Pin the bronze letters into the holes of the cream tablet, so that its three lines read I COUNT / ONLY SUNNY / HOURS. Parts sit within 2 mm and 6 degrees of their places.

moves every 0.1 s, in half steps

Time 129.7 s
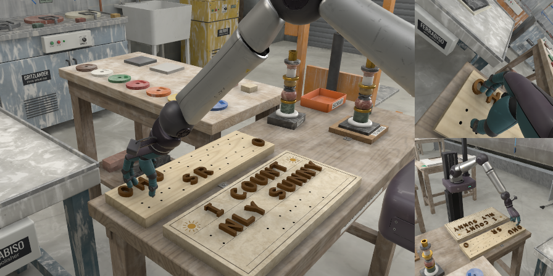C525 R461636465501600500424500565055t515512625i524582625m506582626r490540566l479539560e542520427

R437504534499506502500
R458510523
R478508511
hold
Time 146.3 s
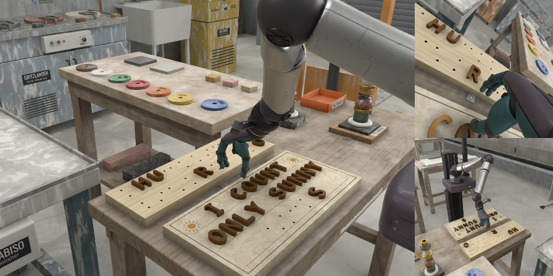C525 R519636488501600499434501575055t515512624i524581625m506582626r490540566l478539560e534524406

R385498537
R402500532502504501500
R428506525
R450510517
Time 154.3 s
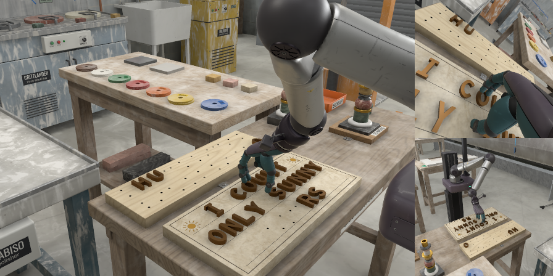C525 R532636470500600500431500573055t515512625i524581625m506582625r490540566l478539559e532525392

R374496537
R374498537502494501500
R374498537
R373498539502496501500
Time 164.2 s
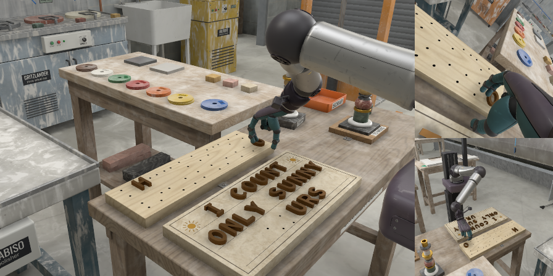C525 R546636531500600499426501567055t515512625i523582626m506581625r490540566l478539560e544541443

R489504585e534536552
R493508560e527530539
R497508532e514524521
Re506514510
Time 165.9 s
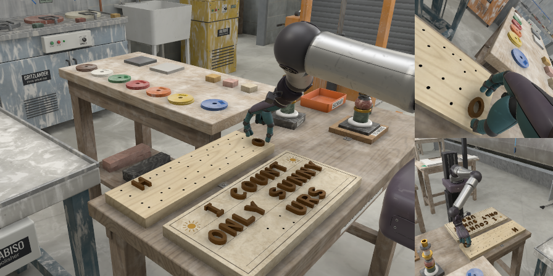C525 R544638544500600500425500567055t515512625i523582626m506581625r490540566l478539560e549547451

R501524498
R503522499t500505500i500495500m500495500
R503514499
Ri500495500m500495500
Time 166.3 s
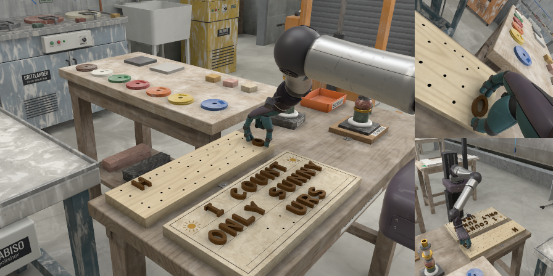C525 R544642544500600500426500567048t515515625i523578626m506578625r490540566l478539560e549549452

Rt500504500i500495500m500495500
Ri500495500m500495500
Rt500505500i500495500m500495500
Rt500505500i500494500m500495500
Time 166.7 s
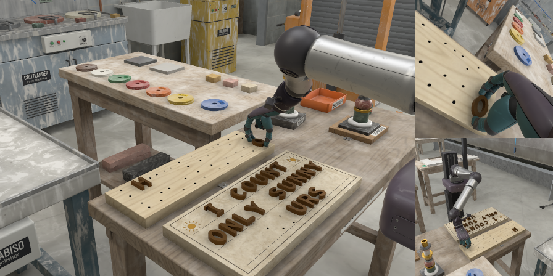C525 R544642544500600500426500567042t515516625i523573626m506573625r490540566l478539560e549549452

Rt500501500i500494500m500499500
Rt500505499i500498499m500498499
R503488499t500510498i500497499m500497499r500500498l501501498
R504472497t501515497i499496498m500495498r500500497
R502462496t501513498i499494499r500500497l501501497
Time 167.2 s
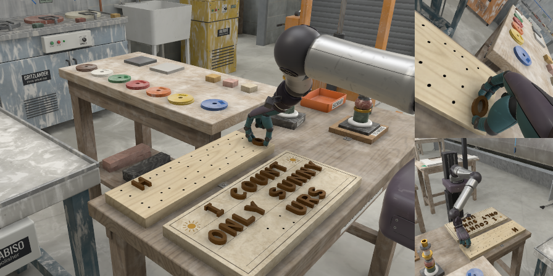C525 R544640544500600500426500567039t515518624i524571625m506572625r490540564l479539558e549548452

R502462488t501511498m500494498r500500497
R503472465t501509499i500494499r500500497l500500498e481476472
R502480440t501510499r500500497l500500498e471472457
R506490408t501512499i499494499r500500497l500500498e460466438
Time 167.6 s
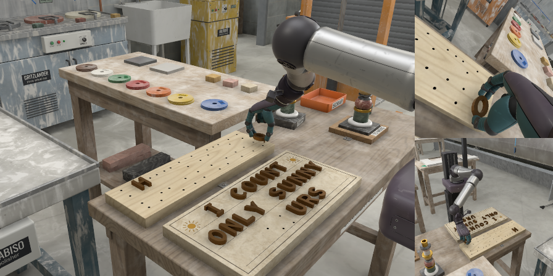C525 R545635539500600500426500567039t515518624i524571625m507572625r490540561l479540555e547544448

R507494384t501513498m500494499r500501497l500501498e457462427
R509498369l500501498
R509498364r500501498l500501498
R509500364i499493499m499493498r500501498l500501498
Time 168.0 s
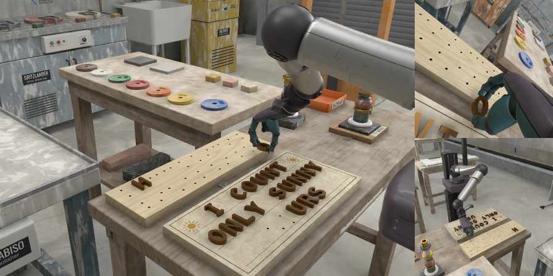C525 R546635518500600500426499567038t515519625i524571626m507572626r490541558l478541553e539536434

R510500365
R510500365e473472411
R509500364r500501499
R509500364
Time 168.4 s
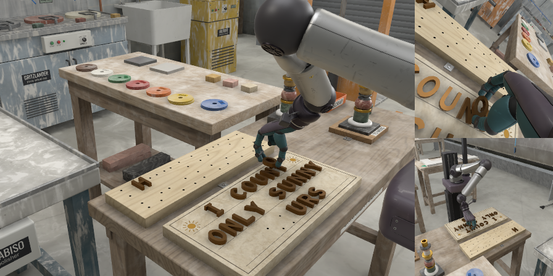C525 R547635495500600500426500567038t515518625i524571626m506572625r490542556l478542551e534531419

R508498366
R509498367
R509498367
R510500365
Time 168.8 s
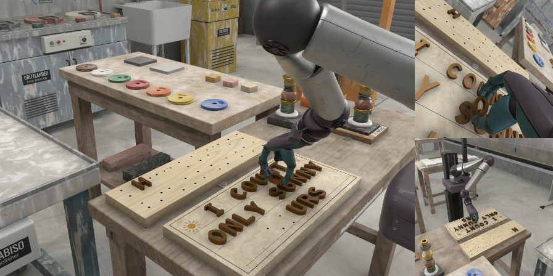C525 R548635472500600500426500567038t515518625i524571626m506572625r490543556l478542551e532526402

R511500368
R510500379
R510502396
R507508422
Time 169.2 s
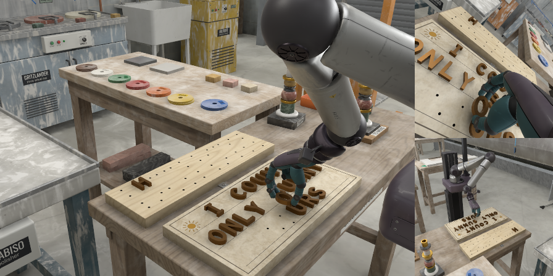C525 R549635451500600500426500567038t515518625i524571626m506572625r490543556l478542551e533524384

R507512449
R505510473
hold
R502500496
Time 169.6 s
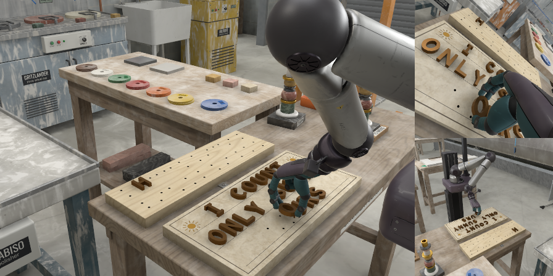C525 R550637444500600500426500567038t515518625i524571626m506572625r490543556l478542551e534525378

hold
hold
R503502499500498500500
R503504499500496500500
R502508501
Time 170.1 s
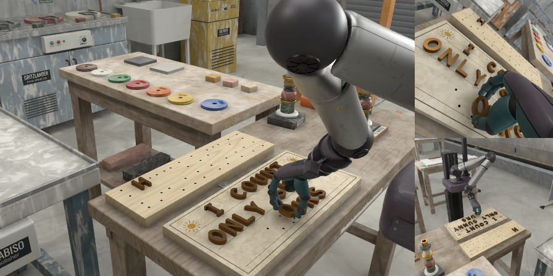C525 R550637444500600500425500566038t515518625i524571626m506572625r490543556l478542551e534526378

R502510501
R502512501t500512498m501493498
R503514499
R503514499
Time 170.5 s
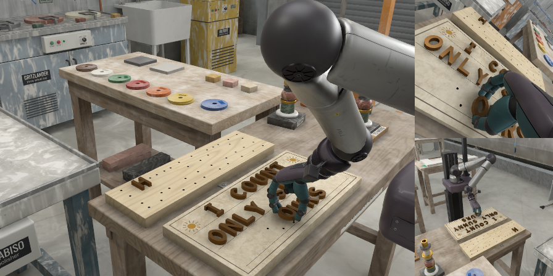C525 R550640444500600500425500566038t515518625i524571626m507572625r490543556l478542551e532529378

R503514499
R503512499
R503512499
hold
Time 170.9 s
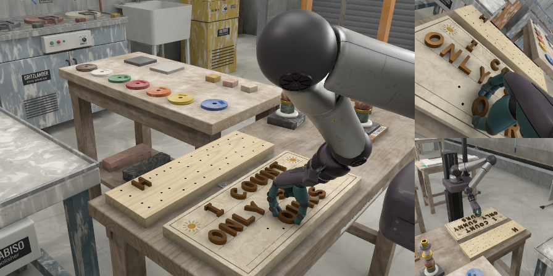C525 R550642444500600500425500566038t515518625i524570626m507571625r490543556l478542551e531532378

hold
R503498499
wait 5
Rt501508499i499496499m500496499
R502498501t500501500i500499500m500499500
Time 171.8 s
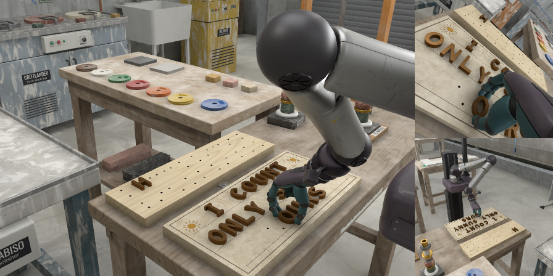C525 R550642444500600500425500566038t515518625i524571626m507571625r490543556l478542551e531532378

Rt500498500i500502500m500502500
R502494501t500496500i500504500m500504500
R503482499t500493500i500510500m500509500r500499501l500499501
R503470499i500510500m500509500r500497503l500500503
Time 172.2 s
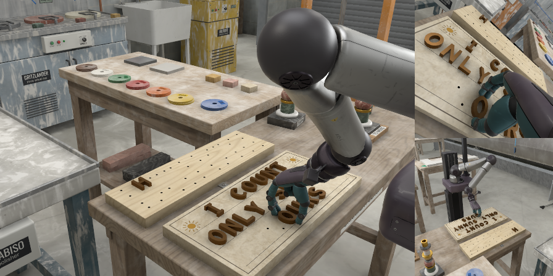C525 R550641444500600500425500566048t515513625i524576626m507576626r490542556l478541551e532531378

R500468500t500498500i500506500m500505500r500498506l500499503
R494476503l501497504
R473486513500498500500t500502500r500500503l501498504
R449492523500496500500r500500502l501499504
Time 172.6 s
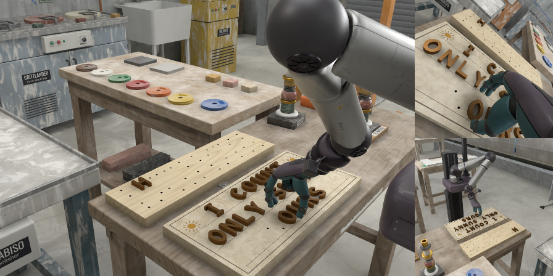C525 R548637444500600500425500566056t515511625i524582626m507582626r490540562l479539556e534525378

R420494535500494500500r500500502
R401496542500492500500r500500502l500500502
R387496546502492501500r500500502
R383496546502492501500r500500502e505482530
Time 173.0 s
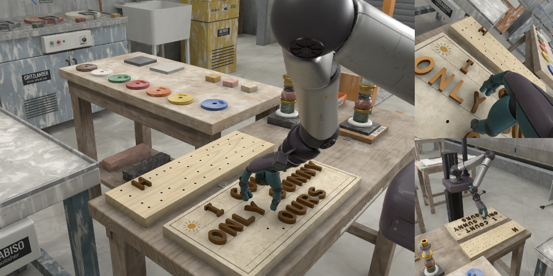C525 R532636451500600500422501562055t515512625i524582626m507582626r490540565l479539559e535521380

R382498548502492501500
R383498549499492502500
R383498549499492502500
R383496549500492500500
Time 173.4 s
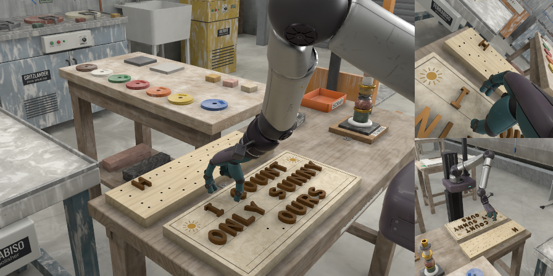C525 R512636459500600499419501559055t515512625i524582626m507582626r490540566l479539559e535519387

R383496549502492501500
R383496549502492501500
R384498547501492503500
R383496549501492503500
